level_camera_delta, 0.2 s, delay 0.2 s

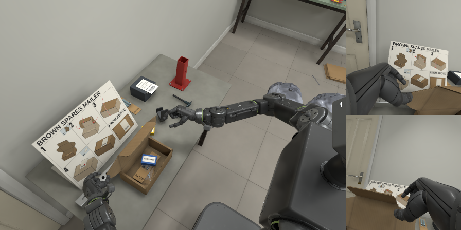R 33 711 520, -77 58 -26, -62 -60 51, 19, tips 12 17 104, 12 62 105, 5 37 61, -8 34 53, -19 34 47. L -201 760 298, 25 62 75, 95 0 -32, 13, tips 13 -20 104, 13 -55 105, 5 -36 62, -8 -34 55, -18 -33 49. Base. Camera 975, 6 79 61, 100 -7 0

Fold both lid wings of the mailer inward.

R488526578458495469499t500500500i500499500m500500501r500500502l501500502 L500500500500500500506t499503501i500495501m500500501r499500501l500500501 B500500500
